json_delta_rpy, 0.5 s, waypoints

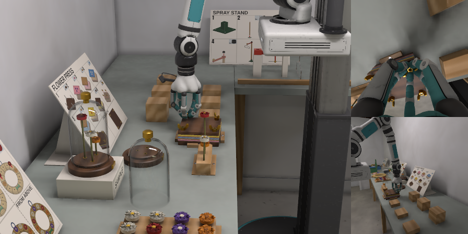R 428 166 71, 0 0 -100, -97 -22 0, 12, tips 0 -12 145, 12 -6 145, 9 12 147, -8 13 146, -11 -6 145. Base. Camera 292 1940 730, 9 -93 -35, -100 -9 -1

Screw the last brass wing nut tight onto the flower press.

{"arm": {"position": {"x": 0.1, "y": -2.1, "z": -0.8}, "rotation": {"roll": 0.0, "pitch": 0.1, "yaw": 0.1}, "grip": 0.00, "thumb": {"thumb_x": 0.0, "thumb_y": 9.0, "thumb_z": -5.3}, "index": {"index_x": -10.0, "index_y": 8.0, "index_z": -6.0}, "middle": {"middle_x": -14.1, "middle_y": -15.7, "middle_z": -12.8}, "ring": {"ring_x": 10.0, "ring_y": -18.0, "ring_z": -13.0}, "little": {"little_x": 10.0, "little_y": 11.0, "little_z": -8.0}}, "base": {"forward": -0.2, "left": 0.2, "turn_left": 0.0}}
